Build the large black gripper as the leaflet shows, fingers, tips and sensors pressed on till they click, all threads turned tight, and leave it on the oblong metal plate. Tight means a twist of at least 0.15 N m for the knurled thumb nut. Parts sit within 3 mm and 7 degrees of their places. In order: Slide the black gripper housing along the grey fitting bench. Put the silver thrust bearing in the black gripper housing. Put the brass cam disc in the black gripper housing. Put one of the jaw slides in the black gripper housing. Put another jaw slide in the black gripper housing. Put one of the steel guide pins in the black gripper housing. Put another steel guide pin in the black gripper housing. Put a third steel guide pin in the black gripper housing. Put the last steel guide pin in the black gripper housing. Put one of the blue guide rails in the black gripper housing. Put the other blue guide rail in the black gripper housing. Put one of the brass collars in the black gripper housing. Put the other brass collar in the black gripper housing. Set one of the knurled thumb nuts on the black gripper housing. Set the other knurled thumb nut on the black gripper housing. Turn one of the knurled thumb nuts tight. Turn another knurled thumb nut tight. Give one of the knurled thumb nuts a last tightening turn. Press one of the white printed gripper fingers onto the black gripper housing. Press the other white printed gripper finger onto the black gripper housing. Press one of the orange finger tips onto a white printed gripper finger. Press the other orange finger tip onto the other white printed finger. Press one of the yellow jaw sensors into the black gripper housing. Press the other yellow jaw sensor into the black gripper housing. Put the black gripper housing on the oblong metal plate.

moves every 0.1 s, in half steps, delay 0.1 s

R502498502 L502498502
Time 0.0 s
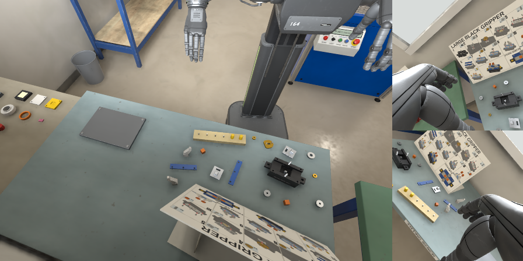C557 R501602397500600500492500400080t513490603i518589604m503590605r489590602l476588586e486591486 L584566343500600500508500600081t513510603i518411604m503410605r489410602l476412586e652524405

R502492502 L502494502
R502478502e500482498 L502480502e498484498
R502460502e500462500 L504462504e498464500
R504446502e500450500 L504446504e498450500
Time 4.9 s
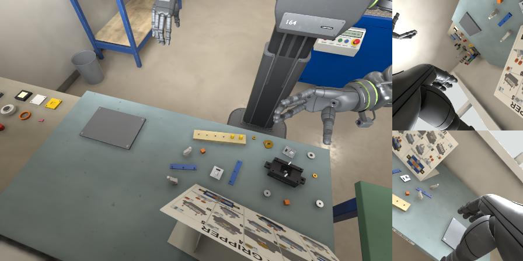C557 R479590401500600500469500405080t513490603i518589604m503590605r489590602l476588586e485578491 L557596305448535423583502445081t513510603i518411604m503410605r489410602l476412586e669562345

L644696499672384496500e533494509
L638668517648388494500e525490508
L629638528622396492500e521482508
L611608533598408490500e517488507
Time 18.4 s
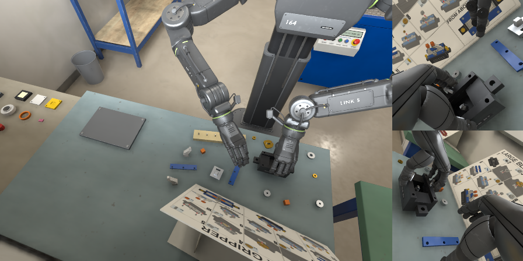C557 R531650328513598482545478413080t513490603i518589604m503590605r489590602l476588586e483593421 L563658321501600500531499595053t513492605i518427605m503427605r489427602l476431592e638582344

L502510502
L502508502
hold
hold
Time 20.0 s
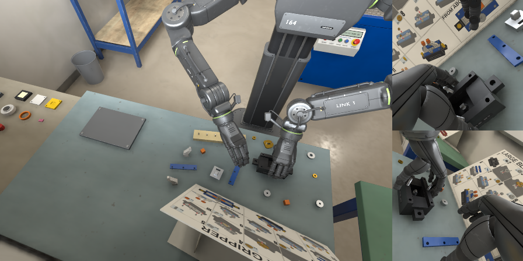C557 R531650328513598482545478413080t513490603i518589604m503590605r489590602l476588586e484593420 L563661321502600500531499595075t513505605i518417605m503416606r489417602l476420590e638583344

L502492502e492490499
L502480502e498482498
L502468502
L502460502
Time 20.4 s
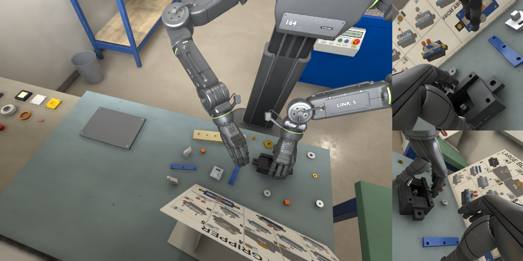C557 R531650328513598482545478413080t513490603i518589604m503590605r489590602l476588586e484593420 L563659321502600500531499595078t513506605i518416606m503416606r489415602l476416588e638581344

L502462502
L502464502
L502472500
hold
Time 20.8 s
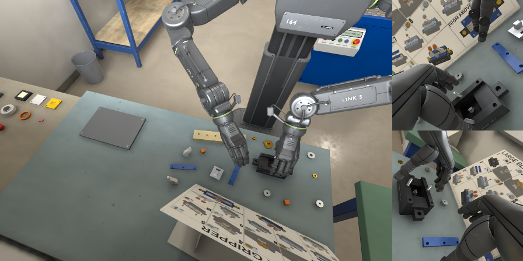C557 R531650328513598482545478413080t513490603i518589604m503590605r489590602l476588586e484593420 L563653321502600500531499595078t513506605i518416606m503416606r489415602l476416588e639578343

hold
hold
L502498502
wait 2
Li499499500m500505499r500501500
Lt500501499i497498499m500524494r500516499l501507503
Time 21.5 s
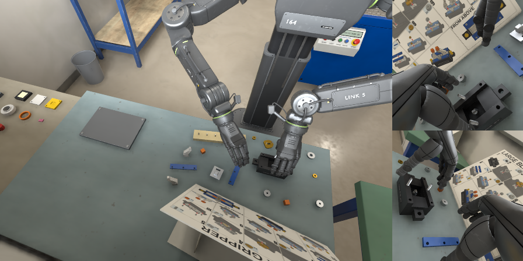C557 R531650328513598482545478413080t513490603i518589604m503590605r489590602l476588586e484593420 L563652321502600500531499595078t513506605i518416606m503416606r489415602l476416588e639577343

Lt500503499i496497499m501542476r501541486l503530503
Lt500504499i496497499m502539464r502547465l506549486
Lm502523468r502532456l505542465
Lm501507482l503521463
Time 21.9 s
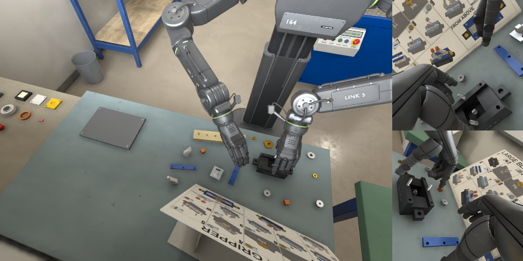C557 R531650328513598482545478413080t513490603i518589604m503590605r489590602l476588586e484593420 L563652321502600500531499595061t513510603i514413605m505460577r491462579l481457584e639577343

Ll500504477
Lm500500495r500500496l500499490
L506498502500502500500t500498501i500503501
L527498506500516500500t500493501i500508498
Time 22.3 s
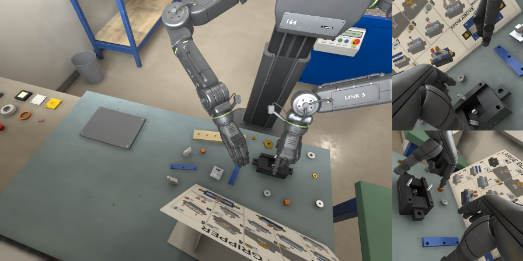C557 R531650328513598482545478413080t513490603i518589604m503590605r489590602l476588586e484593420 L563652321502600500531499595060t513510603i513413605m505463564r491466556l482468552e639577343

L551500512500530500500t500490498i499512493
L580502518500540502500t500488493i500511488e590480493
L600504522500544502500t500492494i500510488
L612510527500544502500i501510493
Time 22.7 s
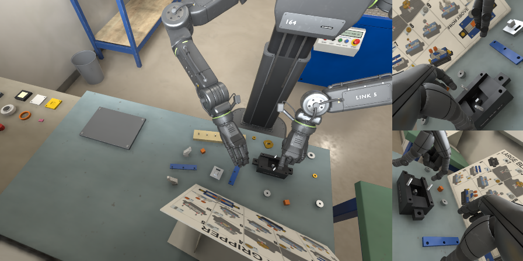C557 R531650328513598482545478413080t513490603i518589604m503590605r489590602l476588586e484593420 L571652323502600499547500588038t515496603i513428596m505463562r491466556l482467550e653574342

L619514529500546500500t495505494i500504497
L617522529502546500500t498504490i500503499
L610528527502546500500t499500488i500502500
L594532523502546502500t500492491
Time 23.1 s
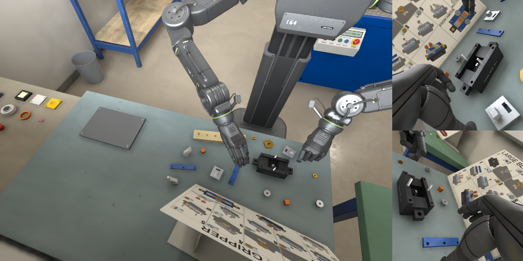C557 R531650328513598482545478413080t513490603i518589604m503590605r489590602l476588586e484593420 L590655327501600499569500573033t513495598i513435591m505463562r491466556l482467550e674573346

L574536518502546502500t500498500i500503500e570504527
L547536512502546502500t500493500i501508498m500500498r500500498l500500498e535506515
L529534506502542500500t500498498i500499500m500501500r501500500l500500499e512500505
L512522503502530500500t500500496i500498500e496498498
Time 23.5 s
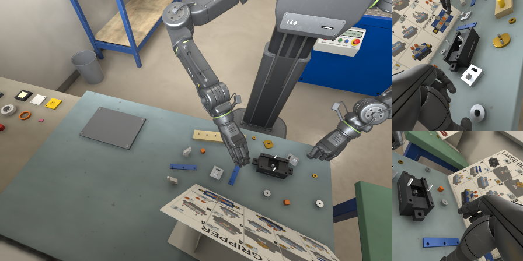C557 R531650328513598482545478413080t513490603i518589604m503590605r489590602l476588586e484593420 L602661330500600500586500552024t513488594i514440591m505463562r491466555l482467550e683574349

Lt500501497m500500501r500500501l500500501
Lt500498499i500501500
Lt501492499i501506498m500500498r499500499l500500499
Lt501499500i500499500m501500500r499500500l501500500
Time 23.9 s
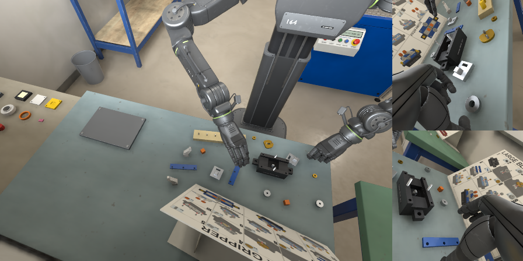C557 R531650328513598482545478413080t513490603i518589604m503590605r489590602l476588586e484593420 L603663330500600500590500543024t513487590i514438591m505463562r492466555l482467550e683574349

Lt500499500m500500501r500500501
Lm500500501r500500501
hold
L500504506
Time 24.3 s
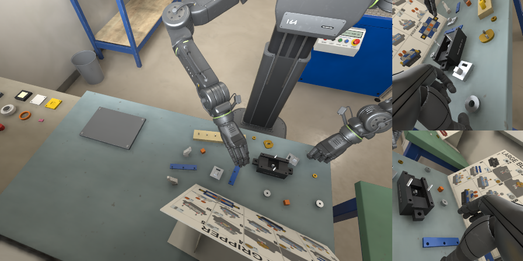C557 R531650328513598482545478413080t513490603i518589604m503590605r489590602l476588586e484593420 L603663330500600501590500543022t513485590i514436591m505464563r491466556l482467550e683574349

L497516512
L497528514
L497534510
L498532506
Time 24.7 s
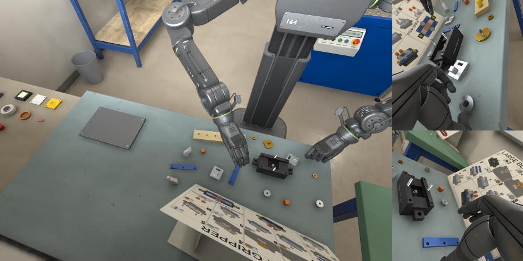C557 R531650328513598482545478413080t513490603i518589604m503590605r489590602l476588586e484593420 L602667332500600501590500543022t513484590i514436591m505464562r491466556l482467550e682578349

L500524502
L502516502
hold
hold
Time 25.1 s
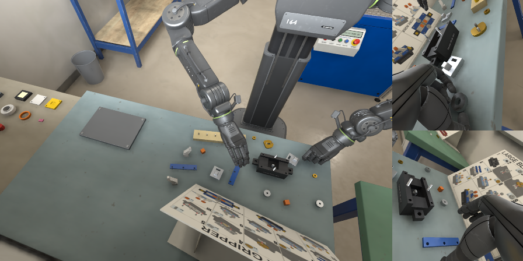C557 R531650328513598482545478413080t513490603i518589604m503590605r489590602l476588586e484593420 L602671332500600501590500543022t513484590i514436591m505464562r491466556l482467550e682581349

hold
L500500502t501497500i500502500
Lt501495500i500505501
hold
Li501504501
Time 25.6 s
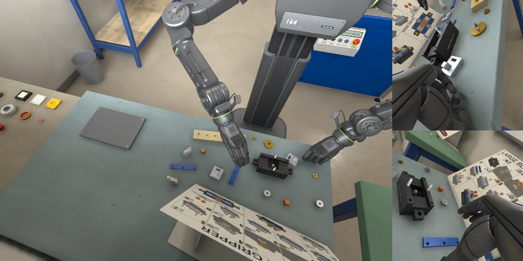C557 R531650328513598482545478413080t513490603i518589604m503590605r489590602l476588586e484593420 L602671332500600500590500543016t514481590i514440591m505464562r491466556l482467550e682581349

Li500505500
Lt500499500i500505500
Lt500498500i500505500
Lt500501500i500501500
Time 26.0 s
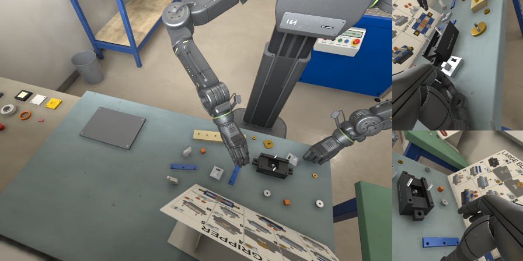C557 R531650328513598482545478413080t513490603i518589604m503590605r489590602l476588586e484593420 L602671332500600501590500543013t514480591i514444591m505464562r491466556l482467550e682581349

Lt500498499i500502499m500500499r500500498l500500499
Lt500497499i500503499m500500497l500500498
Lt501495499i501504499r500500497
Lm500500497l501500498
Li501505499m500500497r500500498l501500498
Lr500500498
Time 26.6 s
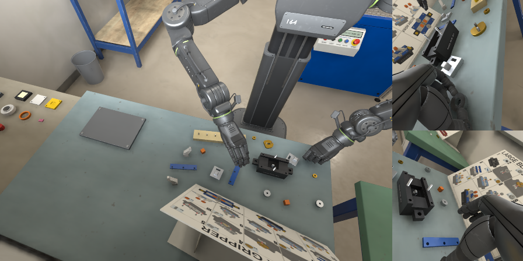C557 R531650328513598482545478413080t513490603i518589604m503590605r489590602l476588586e484593420 L602671332500600501590500543012t514478590i515445591m505464558r491466553l483467547e682581349

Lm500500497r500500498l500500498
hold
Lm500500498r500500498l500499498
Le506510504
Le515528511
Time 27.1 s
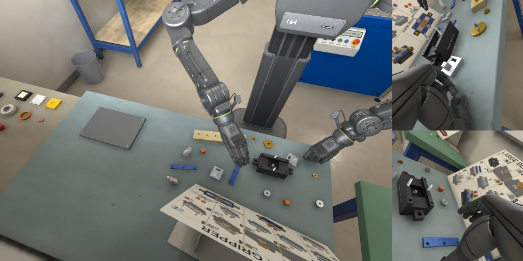C557 R531650328513598482545478413080t513490603i518589604m503590605r489590602l476588586e484593420 L602671332500600500590500543012t515478591i515445591m505464555r492467550l482466545e682581349

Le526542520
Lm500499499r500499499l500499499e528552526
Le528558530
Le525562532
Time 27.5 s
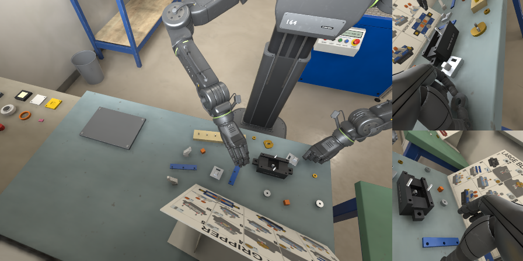C557 R531650328513598482545478413080t513490603i518589604m503590605r489590602l476588586e484593420 L602670332500600501590500543012t515478591i515445592m505463554r492466549l482465544e687589353

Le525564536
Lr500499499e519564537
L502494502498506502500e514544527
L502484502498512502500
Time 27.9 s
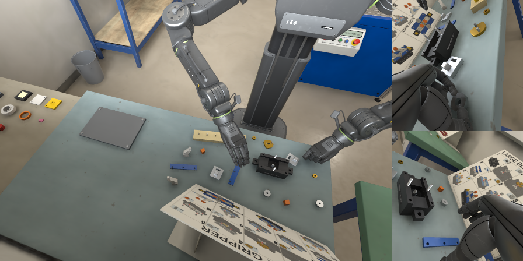C557 R531650328513598482545478413080t513490603i518589604m503590605r489590602l476588586e484593420 L602670332500600501591500542012t515478591i515445592m505463554r492465548l482465544e690599359

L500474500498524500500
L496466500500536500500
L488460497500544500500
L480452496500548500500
